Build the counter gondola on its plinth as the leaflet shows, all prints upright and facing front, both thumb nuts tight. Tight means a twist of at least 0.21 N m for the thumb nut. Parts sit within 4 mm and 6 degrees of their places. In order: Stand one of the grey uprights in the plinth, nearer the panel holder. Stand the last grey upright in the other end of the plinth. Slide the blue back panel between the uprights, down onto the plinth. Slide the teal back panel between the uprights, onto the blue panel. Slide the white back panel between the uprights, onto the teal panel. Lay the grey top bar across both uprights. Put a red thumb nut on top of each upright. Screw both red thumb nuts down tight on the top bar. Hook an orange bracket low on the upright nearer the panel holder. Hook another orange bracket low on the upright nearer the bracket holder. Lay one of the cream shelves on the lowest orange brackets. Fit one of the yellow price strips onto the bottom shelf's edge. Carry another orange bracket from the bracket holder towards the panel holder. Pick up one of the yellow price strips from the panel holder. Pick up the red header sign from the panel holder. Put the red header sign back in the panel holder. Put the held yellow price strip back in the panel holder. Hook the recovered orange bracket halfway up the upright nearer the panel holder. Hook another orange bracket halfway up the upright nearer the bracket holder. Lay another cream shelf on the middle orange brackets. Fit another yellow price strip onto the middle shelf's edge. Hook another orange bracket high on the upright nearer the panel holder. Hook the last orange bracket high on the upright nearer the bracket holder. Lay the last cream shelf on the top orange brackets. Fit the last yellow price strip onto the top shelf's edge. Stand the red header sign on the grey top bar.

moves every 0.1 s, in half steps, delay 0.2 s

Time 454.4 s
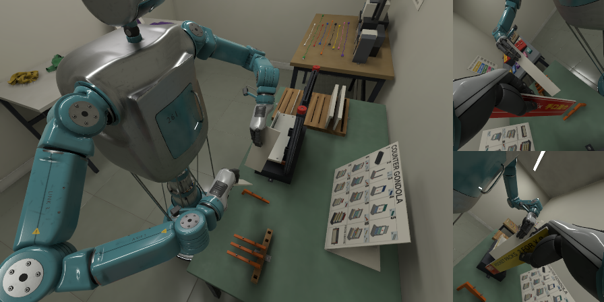C547 R497628338531578554539438568000t516538624i525553626m507552625e408600273 L523632383512599488537506593000t515461624i524447626m507446625e525601480

R500488500 L500488500
hold
hold
hold
hold
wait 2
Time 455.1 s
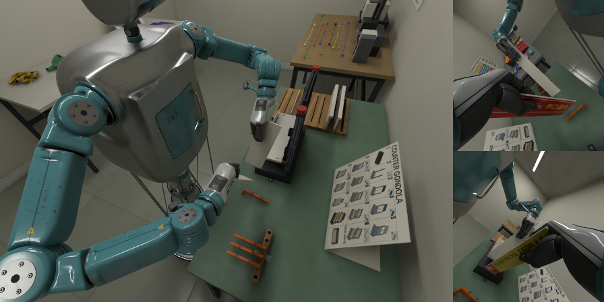C547 R497625338531578554539437568000t516538624i525553626m507552625e408599273 L523629383512599488537506593000t515461624i524447626m507446625e526600479

hold
B500501500
B498505499
B495511497
B493517495
L500500504 B491523493
B489528492
B487532491
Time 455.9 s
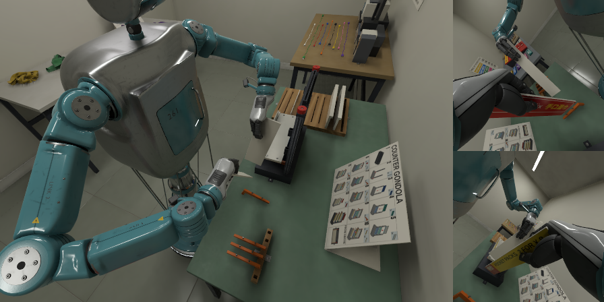C547 R497625345532578554540437567000t516538624i525553626m507552625e407599281 L523629389512599488538506592000t515461624i524447626m507446625e528600486

B485537490
B483542488
B482547487
B480550486
B479554485
